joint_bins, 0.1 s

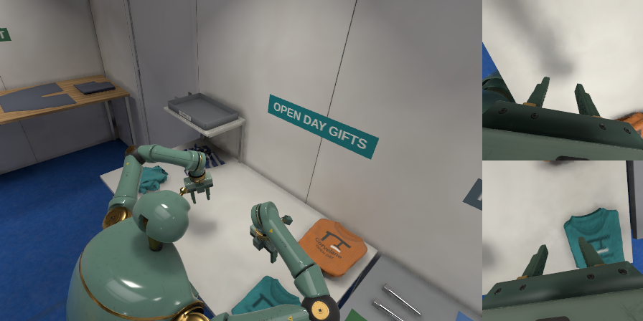R joints 130 39 -84 116 -118 121 38, 485 -143 182, 17 0 -99, -1 -100 0, 60. L joints 138 57 -94 122 149 -119 -4, 463 236 173, 11 1 -99, 93 -34 10, 50. Torso joints 154. Base. Camera -22 -533 997, 56 61 -56, 76 -65 5

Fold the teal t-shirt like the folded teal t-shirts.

128 128 128 128 128 128 128 139 128 128 128 128 128 128 128 117 128 125 149 128
